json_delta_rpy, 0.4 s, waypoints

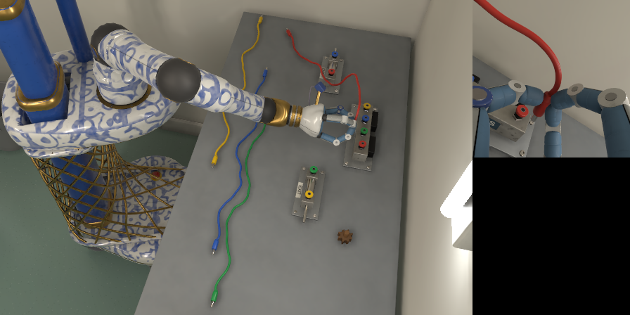R 677 -258 131, 95 -30 -8, -29 -95 10, 5, tips 0 -18 132, 7 4 132, -3 4 132. Base. Camera 249 -1044 1174, 8 57 -82, 99 -13 0

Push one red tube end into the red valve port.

{"arm": {"position": {"x": 39.8, "y": -10.5, "z": -7.5}, "rotation": {"roll": 1.2, "pitch": -6.2, "yaw": -3.5}, "grip": 0.03, "thumb": {"thumb_x": 0.0, "thumb_y": 15.2, "thumb_z": -9.9}, "index": {"index_x": -18.0, "index_y": -10.0, "index_z": -16.6}, "middle": {"middle_x": 17.3, "middle_y": -12.9, "middle_z": -18.4}}}
